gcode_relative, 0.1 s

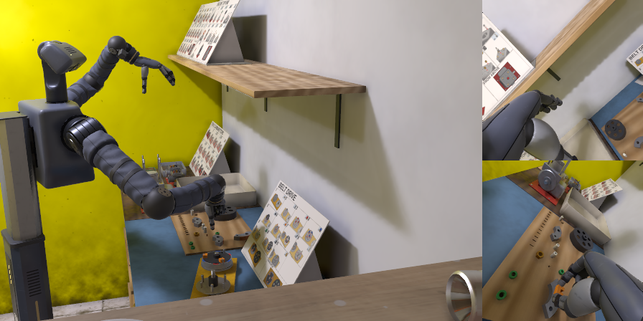R 491 -264 887, 4 2 -100, 49 87 3, 4, tips 15 33 125, 16 60 126, 7 44 64, -10 42 58, -22 41 52. L 469 71 1373, 25 -6 -97, -85 46 -24, 96, tips 15 12 123, 21 -106 124, 4 -106 125, -13 -107 122, -28 -104 102. Camera -460 -1789 1609, 56 79 -26, 81 -58 -1

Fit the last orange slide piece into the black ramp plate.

T1 G91 G1 X-8.3 Y-23.1 Z3.3 A-0.2 B0.1 C5.9 S0.0
